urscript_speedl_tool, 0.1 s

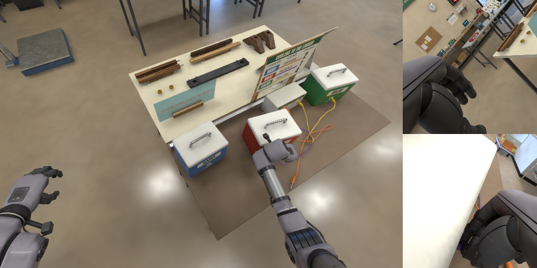R 378 815 347, -2 100 8, 95 0 30, 0, tips 14 42 122, 21 55 124, 5 54 124, -11 41 62, -27 39 56. L -465 586 147, -17 92 34, 7 36 -93, 40, tips 15 -19 124, 23 -75 126, 5 -74 125, -13 -75 122, -34 -75 110. Base. Head -15 60. Camera 1658, 0 87 50, 100 0 0

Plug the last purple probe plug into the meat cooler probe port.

speedl(in_tool([0.000, 0.000, 0.000, 0.00, 0.00, 0.00]), a=5) # right
rq_move(255) # right
set_thumb([0.000, 0.000, 0.000]) # right
set_index([0.000, 0.000, 0.000]) # right
set_middle([0.000, 0.000, 0.000]) # right
set_ring([0.000, 0.000, 0.000]) # right
set_little([0.000, 0.000, 0.000]) # right
speedl(in_tool([0.000, 0.000, 0.000, 0.00, 0.00, 0.00]), a=5) # left
rq_move(148) # left
set_thumb([0.000, 0.000, 0.000]) # left
set_index([0.000, 0.000, 0.000]) # left
set_middle([0.000, 0.000, 0.000]) # left
set_ring([0.000, 0.000, 0.000]) # left
set_little([0.000, 0.000, 0.000]) # left
set_base([0.000, 0.000, 0.00])
set_head([0.00, 0.00])
